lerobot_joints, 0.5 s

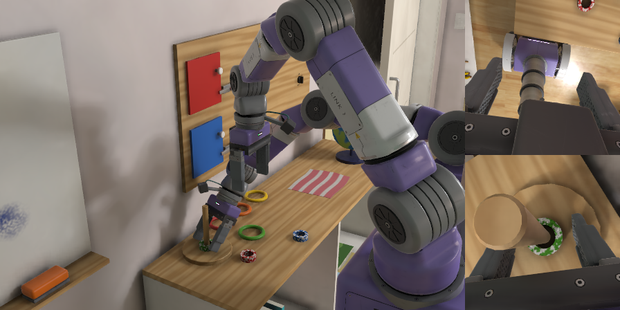R joints 6 80 -4 57 32 37 77, 621 -59 35, 20 55 -81, 94 -34 0, 68. L joints -29 34 -4 102 -19 54 38, 429 13 302, 0 0 -100, 0 -100 0, 94. Torso joints 388. Camera -126 910 782, 52 -77 -37, -83 -55 -2
{"right_j1.pos": 6.0, "right_j2.pos": 80.5, "right_j3.pos": -3.5, "right_j4.pos": 56.9, "right_j5.pos": 32.1, "right_j6.pos": 36.9, "right_j7.pos": 76.5, "right_grip.pos": 73, "left_j1.pos": -28.9, "left_j2.pos": 34.4, "left_j3.pos": -4.4, "left_j4.pos": 101.8, "left_j5.pos": -19.4, "left_j6.pos": 54.3, "left_j7.pos": 37.9, "left_grip.pos": 100, "t1.pos": 388.5}

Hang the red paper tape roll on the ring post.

{"right_j1.pos": 7.9, "right_j2.pos": 74.6, "right_j3.pos": -3.1, "right_j4.pos": 63.6, "right_j5.pos": 31.8, "right_j6.pos": 36.9, "right_j7.pos": 73.9, "right_grip.pos": 73, "left_j1.pos": -29.0, "left_j2.pos": 34.3, "left_j3.pos": -4.4, "left_j4.pos": 101.8, "left_j5.pos": -19.4, "left_j6.pos": 54.3, "left_j7.pos": 38.0, "left_grip.pos": 100, "t1.pos": 388.5}
